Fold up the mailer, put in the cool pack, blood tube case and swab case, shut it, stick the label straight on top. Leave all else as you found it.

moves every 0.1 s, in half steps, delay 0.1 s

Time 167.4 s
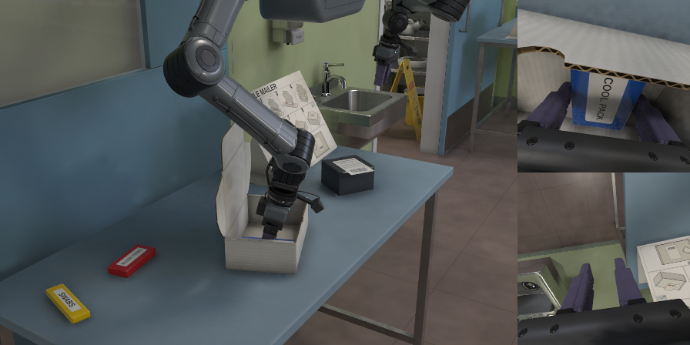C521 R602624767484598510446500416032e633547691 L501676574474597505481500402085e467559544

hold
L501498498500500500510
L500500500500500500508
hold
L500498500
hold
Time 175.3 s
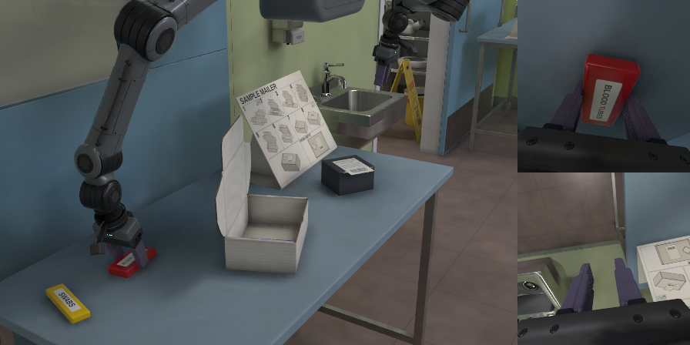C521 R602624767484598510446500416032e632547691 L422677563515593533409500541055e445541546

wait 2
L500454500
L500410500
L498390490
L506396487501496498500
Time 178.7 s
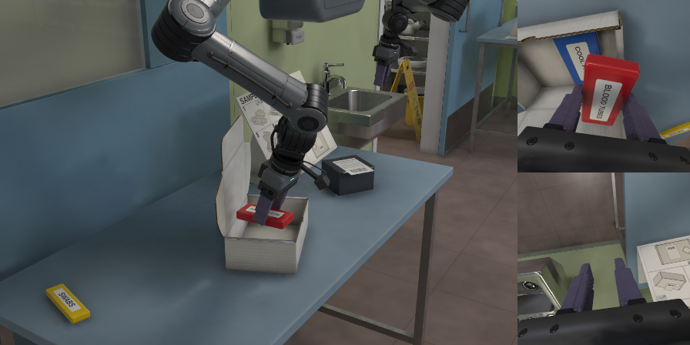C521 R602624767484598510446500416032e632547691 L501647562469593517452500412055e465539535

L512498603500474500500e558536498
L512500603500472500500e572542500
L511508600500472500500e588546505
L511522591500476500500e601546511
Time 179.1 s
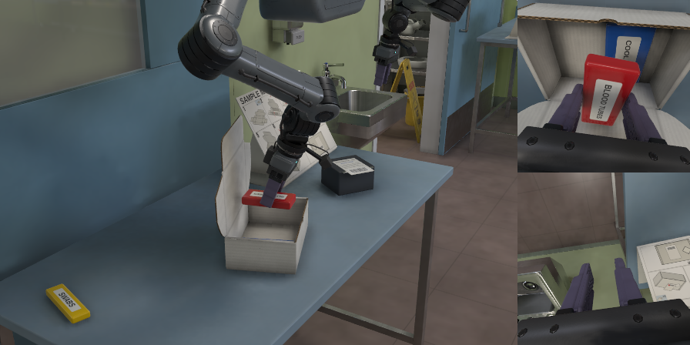C521 R602624767484598510446500416032e633547691 L504648585466594510471500404055e476548535

L507556556500484500500e576542517
L502588521
L496602505
L498600499
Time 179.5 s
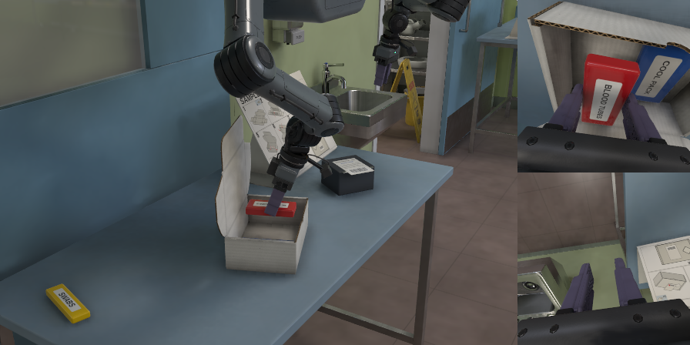C521 R602624767484598510446500416032e633547691 L505662596465593507481500402055e492558539

L503572499
L503536499
L501514498500500500500
L498504499
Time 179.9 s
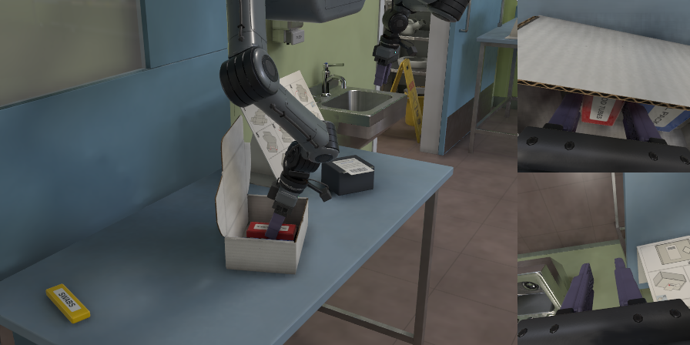C521 R602624767484598510446500416032e633547691 L505676595465593507480500402055e494565543

hold
hold
hold
L500500500500500500510
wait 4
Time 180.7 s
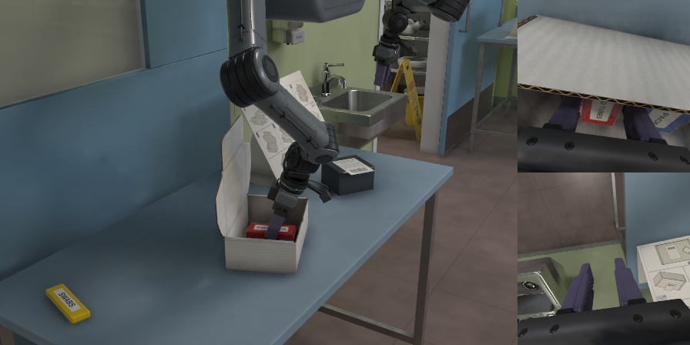C521 R602624767484598510446500416032e633547691 L505676595465593507481500402063e494565543

hold
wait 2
L500454500500500500506
L500406500
L499390497
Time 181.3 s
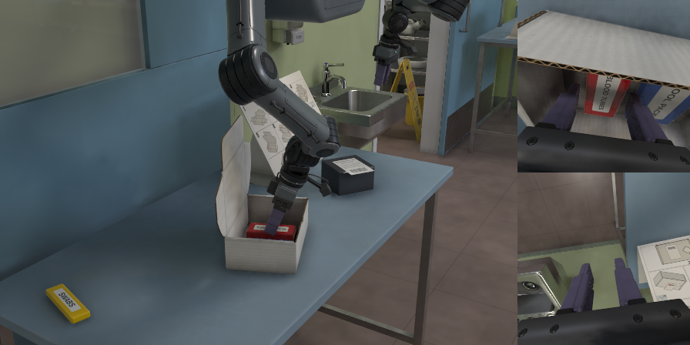C521 R602623767484598510446500416032e633547691 L505669596465593507481500402065e494563542

L497398492
L492422465500504500500e478438466
L485448432500508500500e452428467
L479474407498512499500e427432477
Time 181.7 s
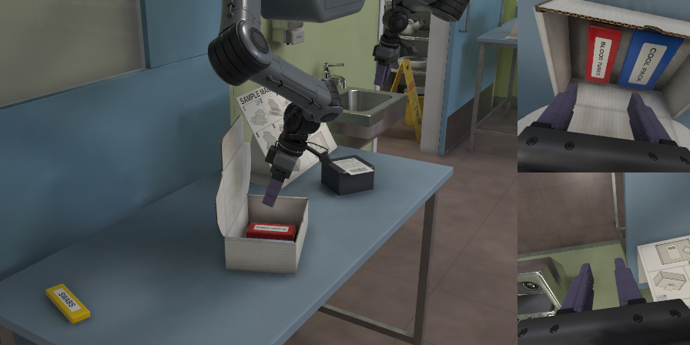C521 R602623767484598510446500416032e633547691 L504649590466594508479500402071e490551535

L476492399498514499500e420440487
L475500396500512500500e430446494
L476500394498512499500
L478500395499514497500
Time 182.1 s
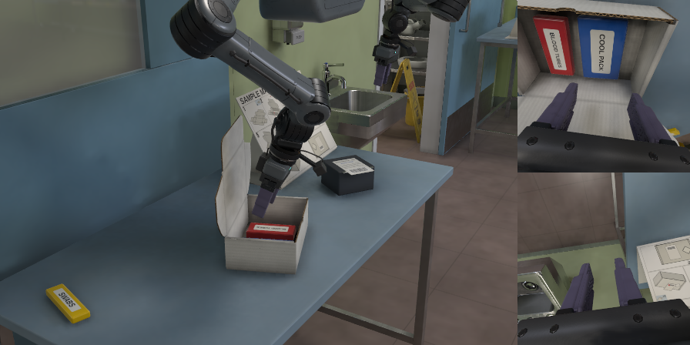C521 R602624767484598510446500416032e633547691 L499647568467594510469500405071e474538531

L478500395499512497500
L478500395498512499500
L477500397498514499500
L472500399499514497500
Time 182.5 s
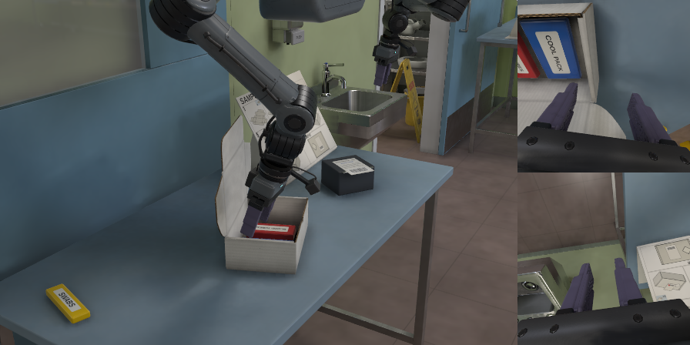C521 R602624767484598510446500416032e632547691 L494647545469594513460499408071e465529532

L462500401499514497500
L445500415498514499500
L425500432496514498500
L407500459497514497500
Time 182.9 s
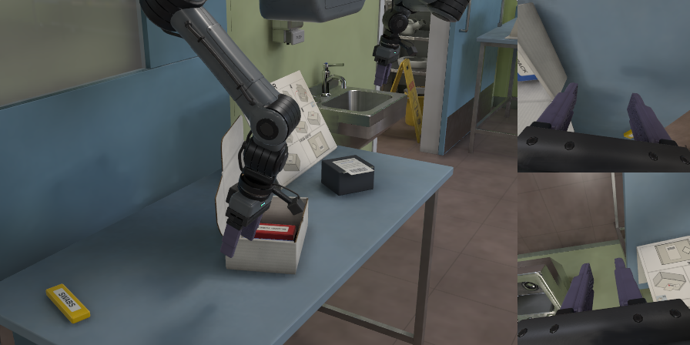C521 R602624767484598510446500416032e632547691 L484647524472595515450499413071e461525532

L397500481499514497500
L394500495498514499500
L394500501498514499500
L393500503499514497500
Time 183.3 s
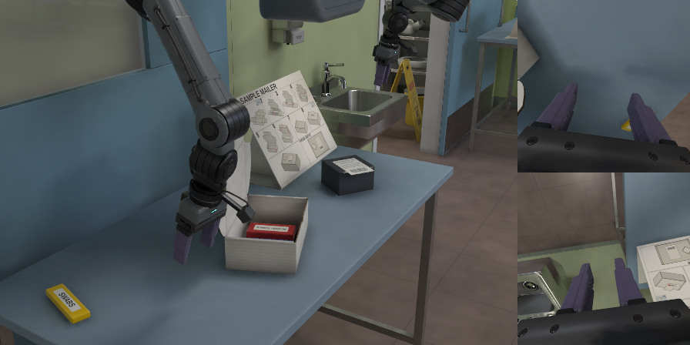C521 R602624767484598510446500416032e632547691 L461647521475595517441499419071e452519536

L394500501499512497500
L395500502498512499500
L395500504498512499500
L393500503499512497500
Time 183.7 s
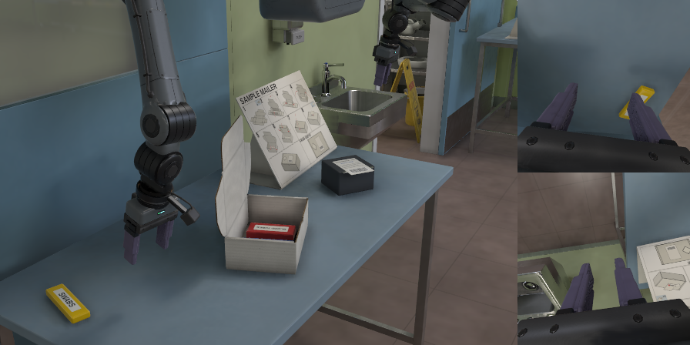C521 R602624767484598510446500416032e632547691 L437648521478596519433499426071e446513539

L391500502499514497500
L394500501498514499500
L395502502498512499500
L398510501496512498500
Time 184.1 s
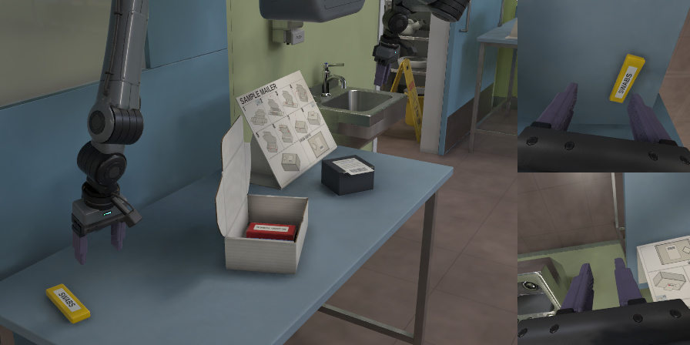C521 R602624767484598510446500416032e632547691 L413648521482596520426500433071e444513540

L403522499496512498500
L436554499
L476582500500502500500
L500564504
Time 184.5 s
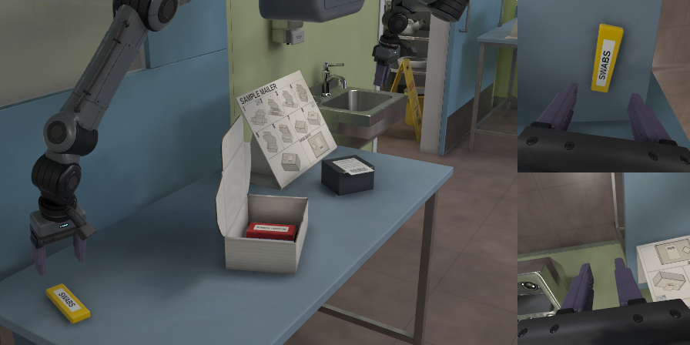C521 R602624767484598510446500416032e632547691 L396656521484596521422500438071e449526539

hold
hold
L501500498
hold
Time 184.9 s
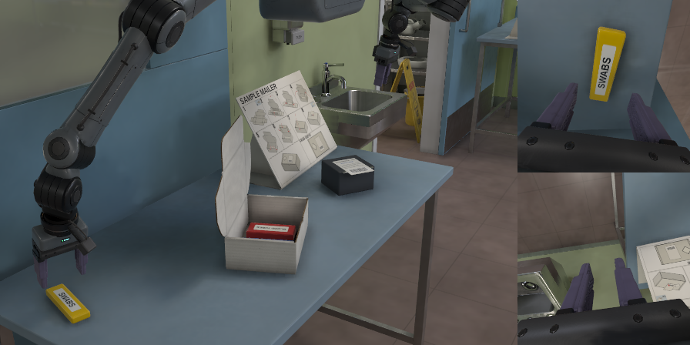C521 R602624767484598510446500416032e632547691 L396661522484597520421500438071e451537541

hold
L502530496
L505560498
L506568505501498498500
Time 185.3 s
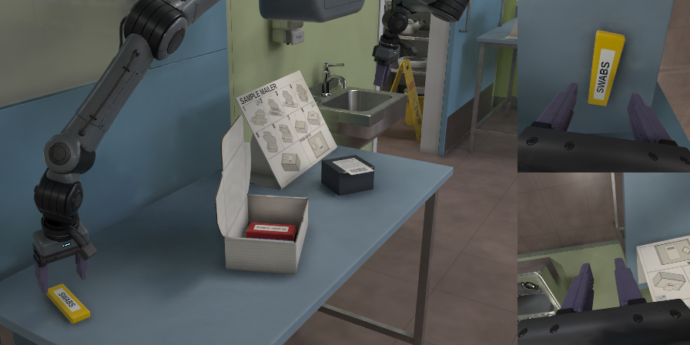C521 R602624767484598510446500416032e632547691 L396666521484597520421500438071e451540542

L501554503
L497536501
L498524499e494536532
Le497518516
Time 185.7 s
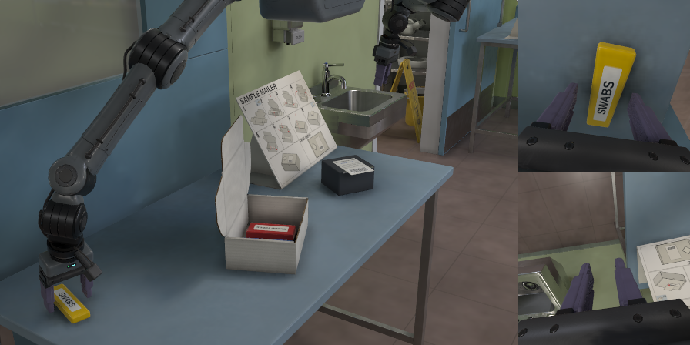C521 R602624767484598510446500416032e632547691 L397676522484597520422500438071e449557553

hold
hold
hold
L500502500500500500495
hold
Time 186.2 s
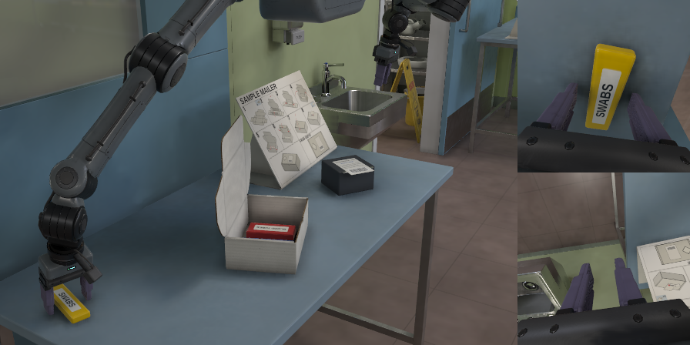C521 R602624767484598510446500416032e633547691 L397677522484597520422500437071e448559555

hold
L500498500
hold
L501500498500500500495
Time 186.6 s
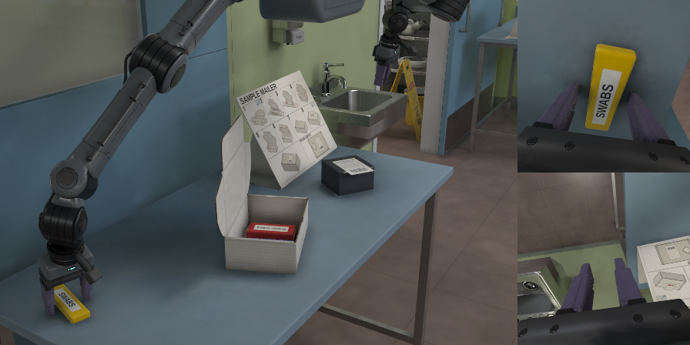C521 R602624767484598510446500416032e633547691 L397677522484597520422500437066e448559555

hold
L499500502500500500495
L500500500
L501500498500500500495
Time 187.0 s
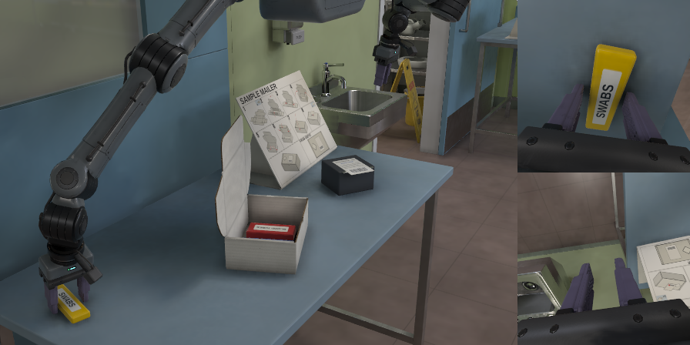C521 R602624767484598510446500416032e633547691 L397677522484597520422500437056e448559555

hold
L499500502500500500495
hold
L500500500500500500495
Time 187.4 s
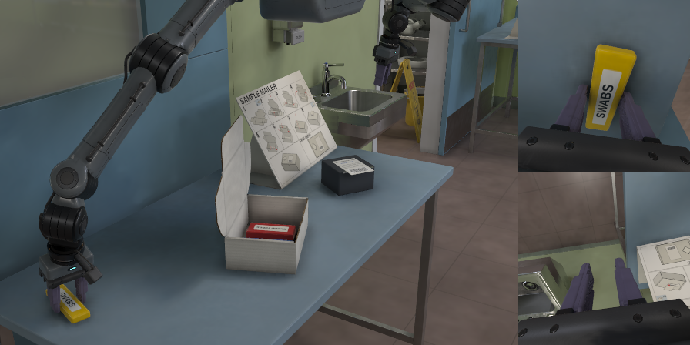C521 R602624767484598510446500416032e633547691 L397677522484597520422500437046e448559555

hold
L500500500500500500495
hold
L500500500500500500495
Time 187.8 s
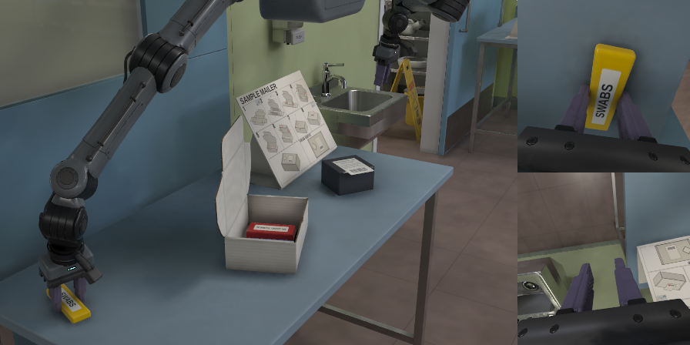C521 R602624767484598510446500416032e633547691 L397677522484597520422500437040e448559555

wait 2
L503472497
L502442496
L494422493
L499414502e498380448
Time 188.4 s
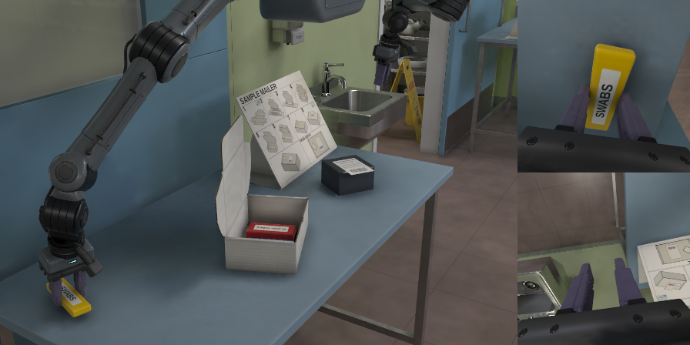C521 R602624767484598510446500416032e633547691 L397671521484597519422500437039e451550547

L511406505e481362465
L539416501500496500500
L571438500502492501500
L594468502504488500500
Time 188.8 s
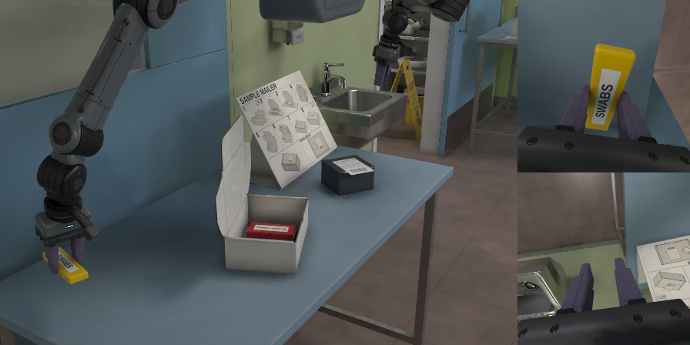C521 R602624767484598510446500416032e633547691 L400652521483597518423499437039e447522539

L603488497503486499500
L606498494502486501500
L606500494502486501500
L606500494500488500500
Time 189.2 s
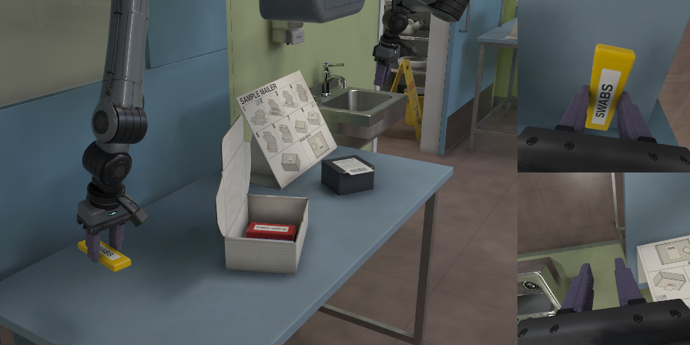C521 R602624767484598510446500416032e633547691 L422648521482597518429500429039e444512541

L604500495500488500500
L604500495500486500500
L604500495500486500500
L605500496500488500500
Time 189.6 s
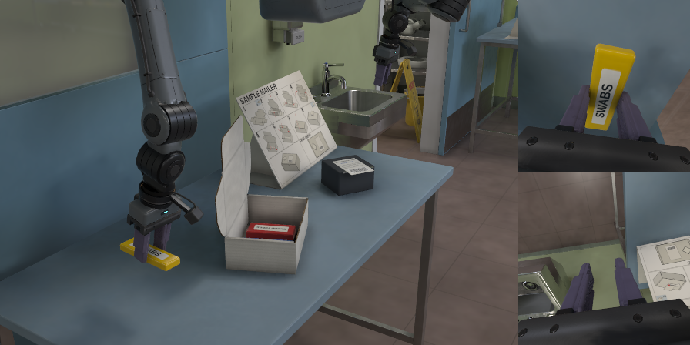C521 R602624767484598510446500416032e633547691 L445648520480597516437500422039e446513539

L605500496500488500500
L604500495500486500500
L604500495500486500500
L605500498500488500500
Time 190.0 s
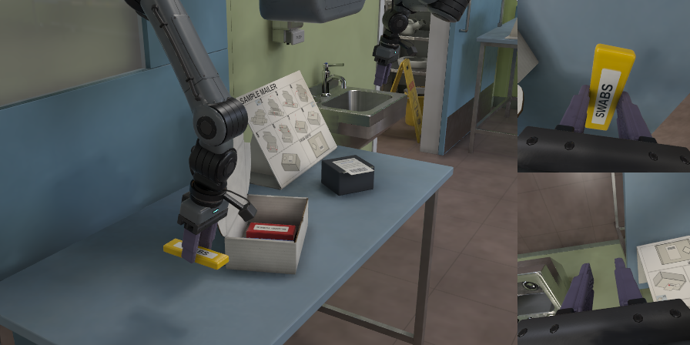C521 R602624767484598510446500416032e633547691 L468648519478597514445499416039e452519536

L604500499500488500500
L598500517500484500500
L589500541502482501500e537532491
L563500569502484501500
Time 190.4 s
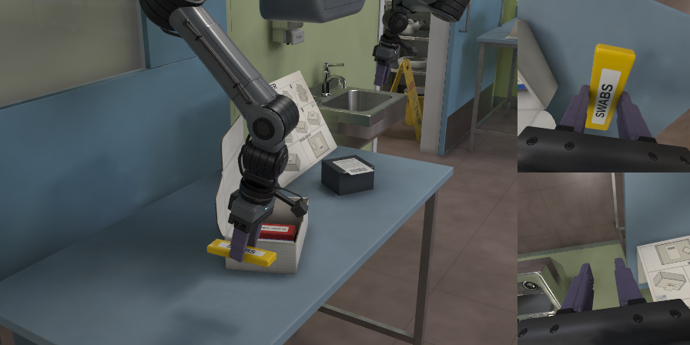C521 R602624767484598510446500416032e633547691 L491648520477597511455499411039e462526532

L535502591500484500500
L516500600500486500500
L505500604500486500500
L501500604501486498500
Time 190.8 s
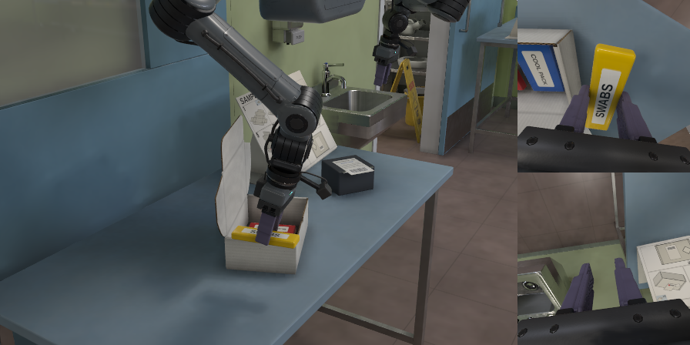C521 R602624767484598510446500416032e633548691 L501648538475597508466499406039e465529532

L498500605501488498500
L498500605502488501500
L500504599502488501500
L501536575500490500500
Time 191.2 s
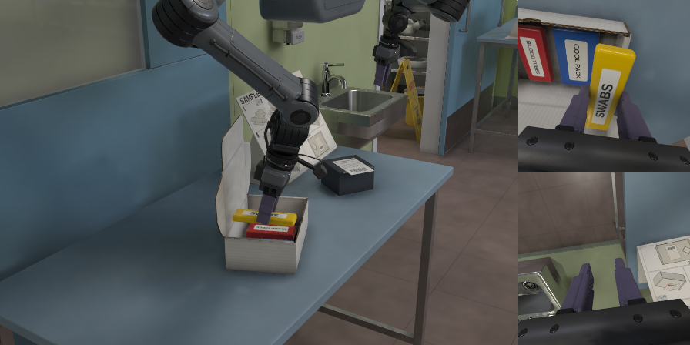C521 R602624767484598510446500416032e633548691 L500648561475597506475500403039e467533532

L501572547500494500500
L501592522
L501596507
L498572499
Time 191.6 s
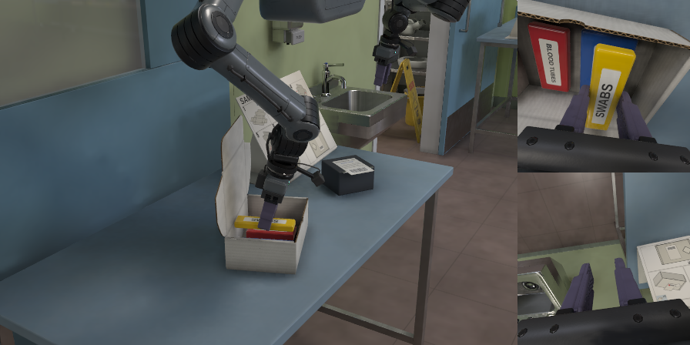C521 R602624767484598510446500416032e633548691 L501661573474597505480500402039e475545534

L501540498
L499516497
hold
hold
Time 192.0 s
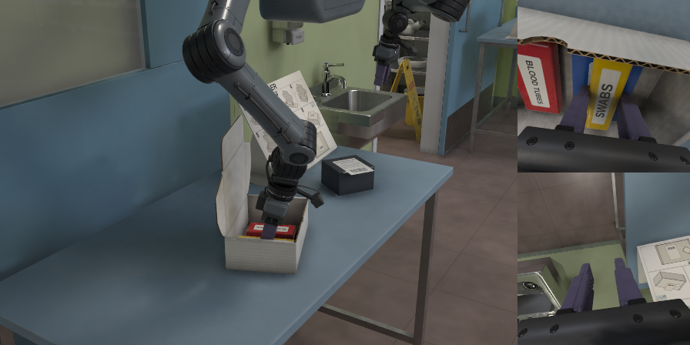C521 R602624767484598510446500416032e633547691 L501672573475597505480500402039e478551536

hold
L502500501500498500510
hold
L500500500500500500500
hold
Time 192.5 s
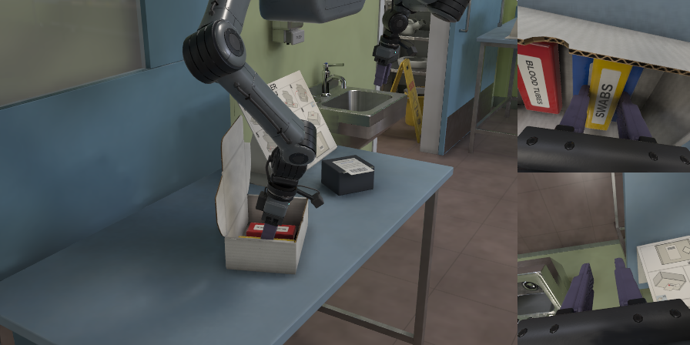C521 R602624767484598510446500416032e633547691 L501672573475597505481500402039e478551536

hold
hold
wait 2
R500496500 L500496500
R500486500e500484500 L500484500e502484501
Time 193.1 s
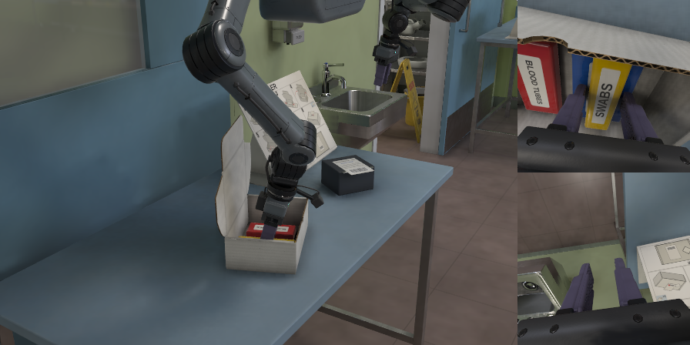C521 R602624767484598510446500416032e633547691 L501672573475597505481500402049e478551536

R500470500e498468499 L500470500e502468501
R500456500e500456500 L500458500e500458500
R500448500e504454502 L500448500e496454498
R500452500e502456501 L501450498e498456499
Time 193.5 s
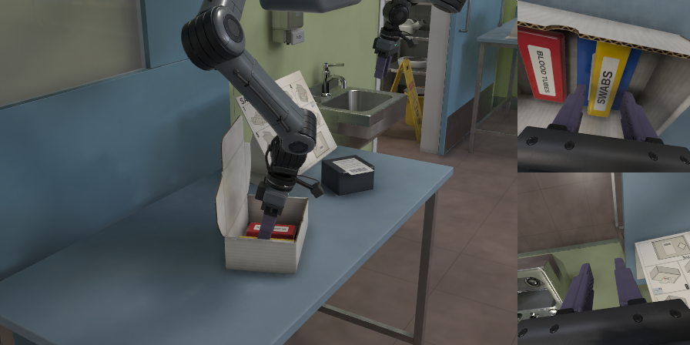C521 R602616767484598510446500416032e633541691 L500664573475597505481500402049e478544536

R500458500e500458500 L500458500e500458500
R500460500e500460500 L499462502e502460501
R500464500e498462499 L500464500e502464501
R500476500e496470498 L501474498e505470504
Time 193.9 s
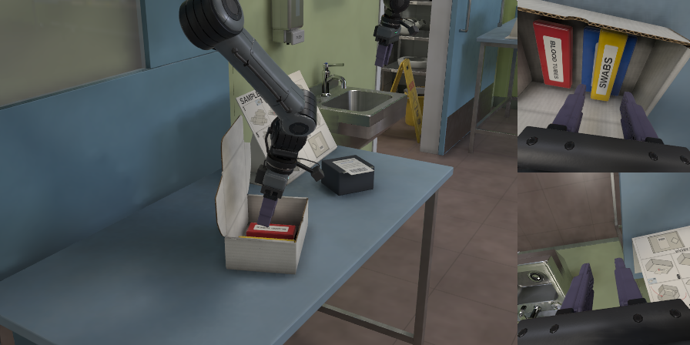C521 R602606767484598510446500416032e633532691 L501655573475597505481500402049e478535535

hold
L499500502
R500498500
hold
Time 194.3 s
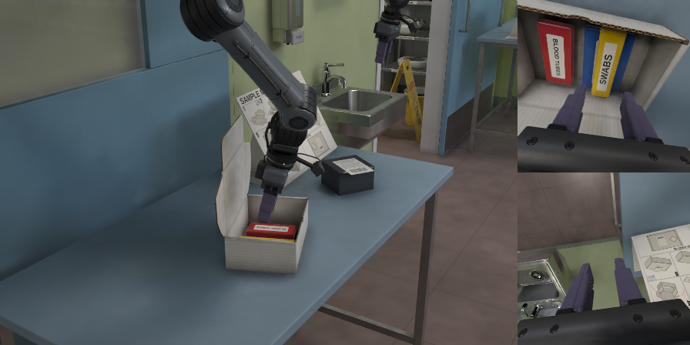C521 R602604767484598510446500416032e632528691 L501653573475597505481500402049e478531536

hold
R500500500 L504488469497512497495
L505478436494526493500
L505484412493534492500
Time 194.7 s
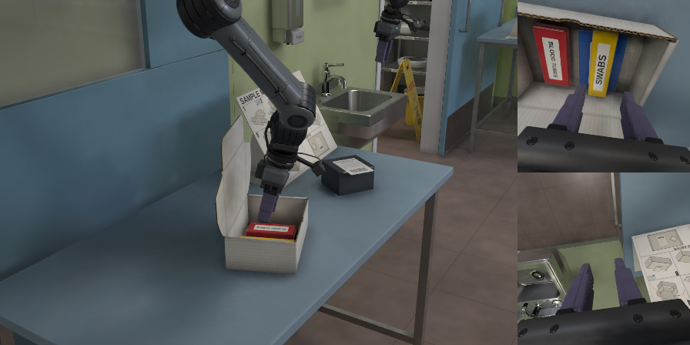C521 R602604767484598510446500416032e633528691 L501651568477597505475499403049e477529535

L507496409493536492500
L511500406493536490500
L510500403492538490500
L508500402491538491500
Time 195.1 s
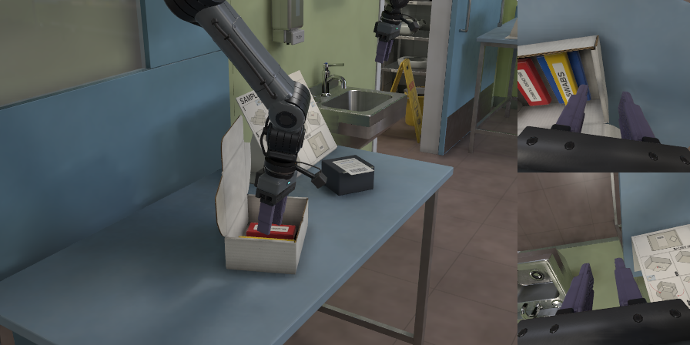C521 R602604767484598510446500416032e633528691 L503650548485599505449497414044e471521533

L509500405492536490500
L509500405492538490500
L506500410493536492500
L505500445494520495500
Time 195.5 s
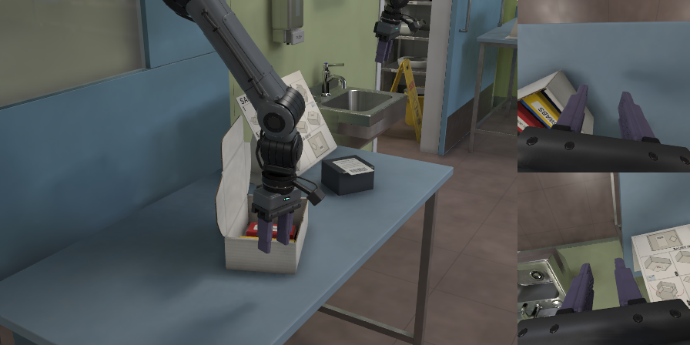C521 R602604767484598510446500416032e633528691 L504650527493600502426496433044e469518533

hold
L499500502500500500500
hold
hold
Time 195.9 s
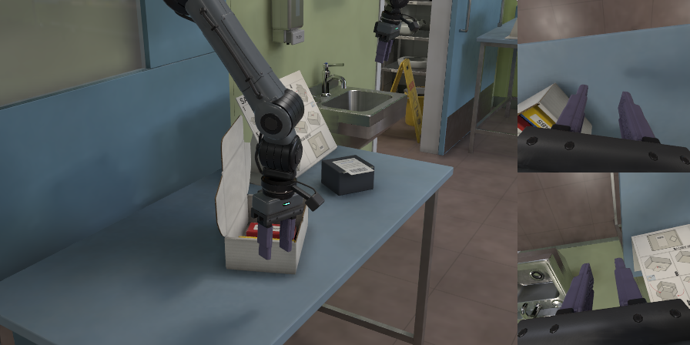C521 R602604767484598510446500416032e633528691 L505650522494600501422496437044e469518533

hold
L495500502 B500500501
L489500504500502500500 B499500503
L486500507 B497500505
L483500508500502500500 B496501506
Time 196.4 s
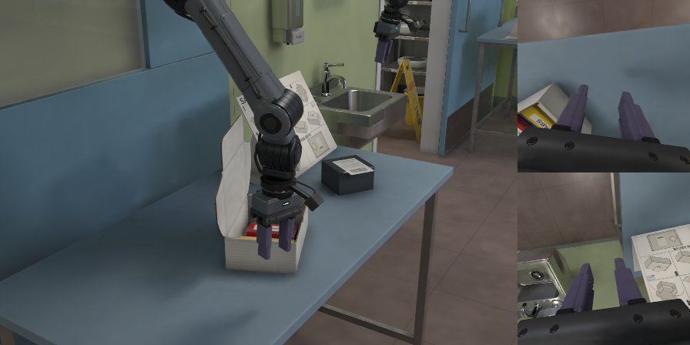C521 R602604767484598510447500415032e633528691 L505650522494600501422496437044e469518533

L478500510500504500500 B495501508
L470500513500504500500 B494501510
L468500516500504500500 B493501512
L461500517500506500500 B492501514
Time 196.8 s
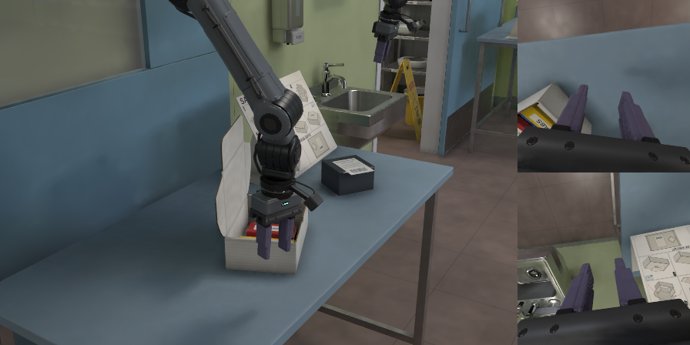C521 R601604767484598510449500414032e633528692 L505650522494600501422496437044e471516530

L459500518500506500500 B491502515
L455500521500506500500 B491502516
L451500521500508500500 B490502517
L447500524500508500500 B489501519
